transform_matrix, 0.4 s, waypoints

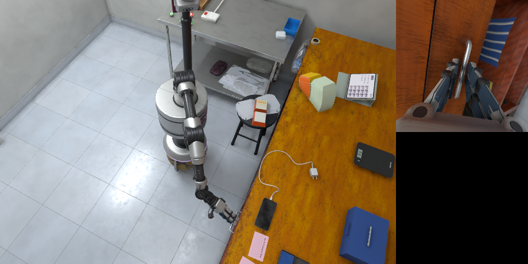R 595 -511 693, 86 -14 -50, -50 0 -86, 21. Camera 572 -946 2299, -22 47 -85, 90 44 0
matrix: -0.116 -0.502 0.857 0.595 -0.991 -0.003 -0.135 -0.511 0.070 -0.865 -0.498 0.693; gripper: 0.021

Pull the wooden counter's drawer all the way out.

matrix: -0.111 -0.499 0.860 0.596 -0.991 -0.008 -0.133 -0.511 0.073 -0.867 -0.493 0.693; gripper: 0.000
